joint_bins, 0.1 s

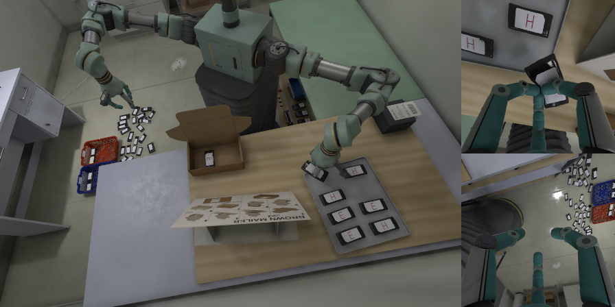R joints 127 52 -116 102 -103 109 -77, 466 -314 1059, 0 0 -100, -6 -100 0, 50, tips 0 -33 147, 28 16 147, -29 16 147. L joints 82 97 -72 113 -126 118 -24, 315 536 966, 5 1 -100, 100 -1 5, 2, tips 0 14 134, 6 -3 136, -5 -2 135. Torso joints 326. Base. Camera 698 496 1785, -30 -32 -90, -52 84 -13

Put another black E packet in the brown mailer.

128 128 128 128 128 128 128 90 128 128 128 128 128 128 128 128 128 128 115 133 141 133 128 130 0 128 126 126 126 130 126 130 129 126 128 128 128 128
